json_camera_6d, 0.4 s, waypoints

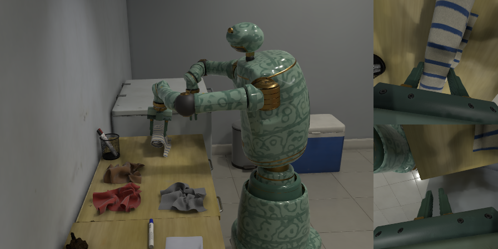R 34 -35 2079, 3 94 33, -100 4 -3, 14. L -134 41 1900, -10 94 32, 99 8 7, 52. Base. Camera 1482, -3 -94 -33
{"right": {"position": [0.034, -0.035, 2.079], "rotation": [0.038, 0.333, -0.942, -0.999, 0.042, -0.025], "gripper": 0.014}, "left": {"position": [-0.134, 0.041, 1.900], "rotation": [-0.038, -0.330, 0.943, 0.994, 0.080, 0.068], "gripper": 0.052}, "base": [0.000, 0.000, 0.000]}

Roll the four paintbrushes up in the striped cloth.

{"right": {"position": [0.034, -0.035, 2.079], "rotation": [0.038, 0.332, -0.942, -0.999, 0.041, -0.025], "gripper": 0.014}, "left": {"position": [-0.169, 0.036, 1.897], "rotation": [-0.038, -0.330, 0.943, 0.985, 0.148, 0.092], "gripper": 0.051}, "base": [0.000, 0.000, 0.000]}
